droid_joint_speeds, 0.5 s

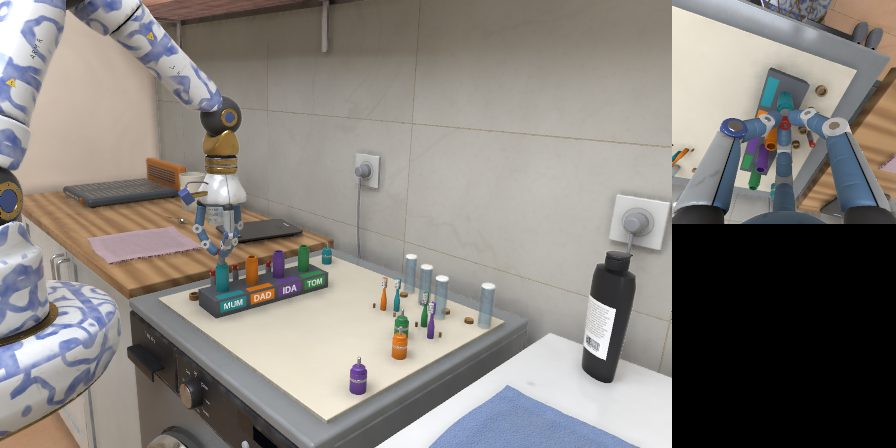R joints -40 26 -34 114 19 47 -82, 455 79 131, -3 -1 -100, 23 97 -2, 9, tips 0 -11 146, 12 7 146, -10 6 147. Torso joints 585. Base. Camera -28 -754 441, 66 70 -26, 73 -68 3

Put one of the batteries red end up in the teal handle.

[0.03, 0.05, 0.03, 0.02, 0.04, -0.06, -0.03, 1.00, 0.000, 0.000, 0.000, 0.000, 0.000, 0.000, 0.000, 0.000, 0.000, 0.000, 0.000, 0.000, 0.000]
